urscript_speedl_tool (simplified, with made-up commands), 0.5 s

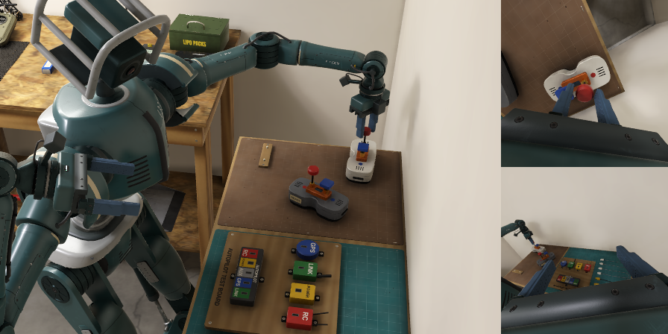R -199 701 850, 94 29 19, 22 -8 -97, 110. L 338 1044 1530, 0 100 0, 78 0 62, 38. Base. Camera 1162, 1 61 79, 100 -1 0

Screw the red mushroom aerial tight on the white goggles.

right: speedl(in_tool([0.000, 0.000, 0.000, 0.00, 0.00, 0.00]), a=5)
right: rq_move(0)
left: speedl(in_tool([0.000, 0.001, -0.001, 0.00, 0.00, -0.04]), a=5)
left: rq_move(199)
set_base([0.000, 0.000, 0.000])
